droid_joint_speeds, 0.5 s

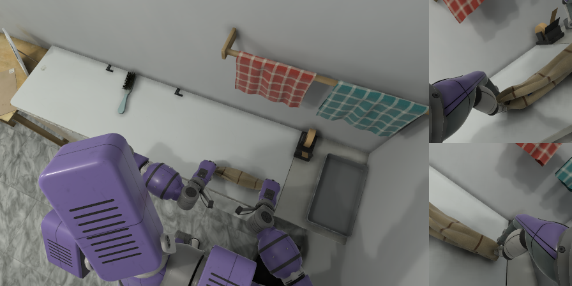R joints 16 55 -39 128 -10 -58 69, 402 -211 855, 27 0 -96, 96 -1 27, 0, tips 15 39 125, 21 52 126, 4 48 125, -13 47 122. L joints 69 29 -106 118 -12 -91 104, 392 23 837, 31 0 -95, -95 1 -31, 0, tips 15 -40 125, 21 -53 126, 4 -48 126, -13 -47 122. Torso joints 484. Base. Camera 144 -190 1965, 30 21 -93, 39 -92 -8

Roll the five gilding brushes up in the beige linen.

[0.03, -0.01, -0.01, -0.01, 0.02, -0.02, -0.03, 1.00, 0.000, 0.000, 0.000, 0.000, 0.000, 0.000, 0.000, 0.000, 0.000, 0.000, 0.000, 0.000, 0.09, 0.02, 0.04, 0.04, 0.11, 0.01, -0.04, 1.00, 0.000, 0.000, 0.000, 0.000, 0.000, 0.000, 0.000, 0.000, 0.000, 0.000, 0.000, 0.000, 0.001, 0.000, 0.000, 0.000]
